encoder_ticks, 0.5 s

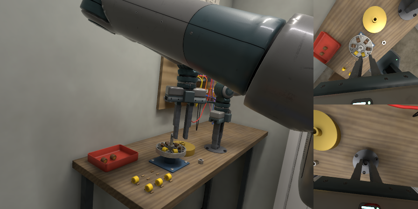R joints 100 69 -111 125 -94 78 -122, 466 -374 16, 0 0 -100, -3 -100 0, 24. L joints 109 6 -103 106 106 -75 54, 484 -74 122, 0 0 -100, -65 -76 0, 24. Torso joints 573. Base. Camera 125 545 349, 60 -78 -18, -78 -62 9
3186,2832,781,3476,973,2935,660,24,3293,2121,873,3255,3252,1198,2668,24,573,0,0,2048

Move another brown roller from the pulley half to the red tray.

3185,2831,781,3476,972,2935,662,0,3237,2080,865,3210,3203,1202,2440,24,574,0,0,2048
